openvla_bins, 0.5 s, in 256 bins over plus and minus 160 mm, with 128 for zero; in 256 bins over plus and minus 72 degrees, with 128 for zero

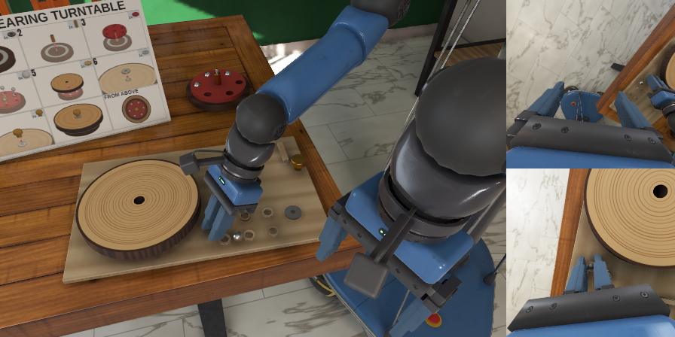R -69 105 676, -36 80 47, -53 -59 60, 17. L 118 121 406, -12 69 71, -62 -61 49, 94. Base. Camera 584, -1 -71 -70

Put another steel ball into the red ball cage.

128 117 117 128 128 128 35 128 128 128 128 128 128 255 128 128 128
